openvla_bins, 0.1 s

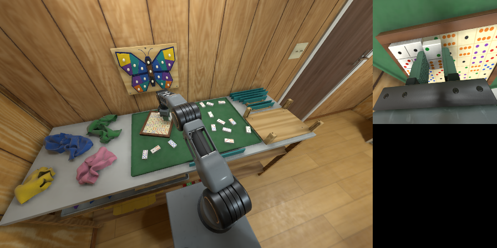R -142 -47 896, 0 67 74, -12 74 -66, 27. Base. Camera 689, 0 -67 -75

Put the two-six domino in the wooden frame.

128 128 129 128 128 128 46 128 128 128
